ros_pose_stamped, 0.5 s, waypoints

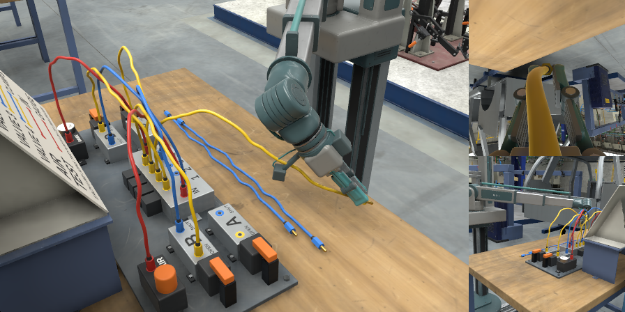R 516 679 101, -49 42 -77, -64 -77 -1, 13. Camera 1053 1131 633, -43 -71 -55, -85 53 -3
pose: {position: {x: 0.5159, y: 0.6793, z: 0.1007}, orientation: {x: -0.884, y: 0.320, z: 0.318, w: 0.120}}
gripper: {position: 0.0134}

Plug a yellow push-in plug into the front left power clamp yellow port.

pose: {position: {x: 0.5846, y: 0.6252, z: 0.1314}, orientation: {x: -0.986, y: 0.101, z: 0.129, w: 0.016}}
gripper: {position: 0.0000}
